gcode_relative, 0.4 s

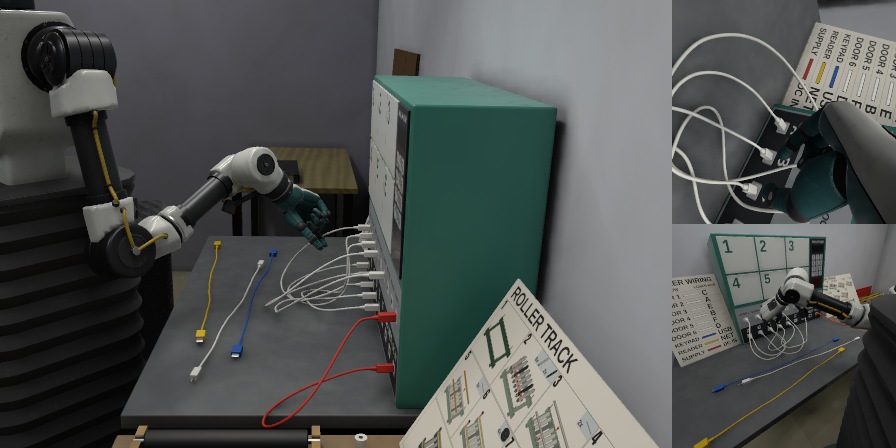R 428 -356 947, 23 -64 -74, 84 51 -18, 15, tips 15 26 124, 15 68 125, 7 44 74, -10 40 66, -21 39 59. Base. Camera -534 -1291 1386, 70 65 -28, 68 -73 2

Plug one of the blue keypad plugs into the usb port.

G91 G1 X-55.3 Y-11.8 Z33.9 A1.2 B-1.9 C-15.7 S15.2
